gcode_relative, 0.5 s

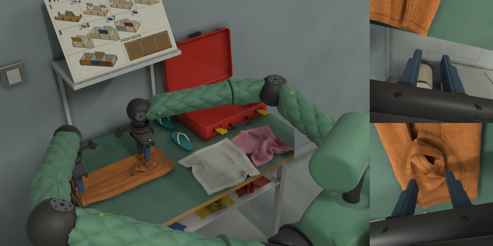R 819 209 872, 0 0 -100, 100 1 0, 44. L 755 495 914, 0 0 -100, -100 -1 0, 30. Camera -408 790 1978, 69 -43 -58, -55 -83 -3

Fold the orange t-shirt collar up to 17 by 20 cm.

T1 G91 G1 X5.4 Y7.7 Z-38.2
T2 G91 G1 X-0.3 Y0.8 Z-0.2
